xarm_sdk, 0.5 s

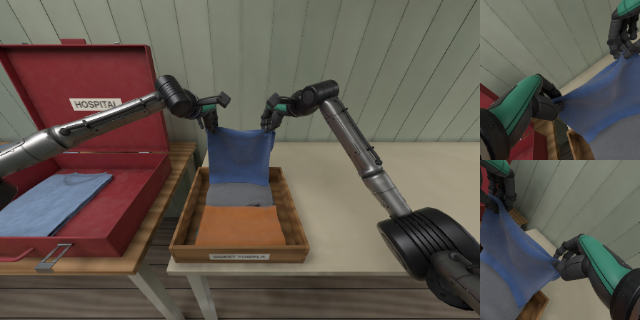R 689 -97 268, 29 18 -94, 89 32 34, 0, tips 21 44 121, 25 60 126, 3 57 124, -13 53 122, -28 54 109. L 674 90 270, 32 -12 -94, -93 12 -33, 0, tips 13 -46 121, 17 -60 126, 4 -58 125, -12 -52 121, -28 -54 109. Base. Head 0 25. Camera 161 0 491, 83 0 -55, 0 -100 0
right.set_servo_cartesian([688.7, -97.5, 267.8, 160.3, -3.6, 111.0])
right.set_gripper_position(0)
right.move_thumb(20.9, 44.4, 121.3)
right.move_index(25.4, 60.4, 125.6)
right.move_middle(3.1, 56.7, 124.3)
right.move_ring(-12.9, 52.9, 121.5)
right.move_little(-28.0, 54.3, 109.2)
left.set_servo_cartesian([674.3, 89.6, 269.7, -160.5, -4.3, -98.9])
left.set_gripper_position(0)
left.move_thumb(12.9, -45.6, 121.1)
left.move_index(16.9, -60.3, 125.6)
left.move_middle(3.7, -58.3, 125.2)
left.move_ring(-12.4, -51.7, 121.4)
left.move_little(-28.0, -54.4, 109.3)
base.move(0.0, 0.0, 0.0)
head.move(0.1, 25.0)

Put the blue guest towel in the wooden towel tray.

right.set_servo_cartesian([639.5, -97.7, 251.0, 165.1, -3.6, 108.0])
right.move_thumb(20.3, 72.3, 105.1)
right.move_index(20.0, 39.1, 116.1)
right.move_middle(4.8, 48.3, 120.0)
right.move_ring(-12.9, 53.7, 121.5)
right.move_little(-27.9, 54.7, 109.2)
left.set_servo_cartesian([630.3, 89.6, 253.1, -164.8, -4.3, -98.6])
left.move_thumb(19.6, -72.6, 105.2)
left.move_index(19.9, -37.2, 115.6)
left.move_middle(4.9, -47.4, 120.5)
left.move_ring(-12.4, -52.4, 121.3)
left.move_little(-27.9, -54.3, 109.3)
base.move(0.2, 0.2, 0.0)
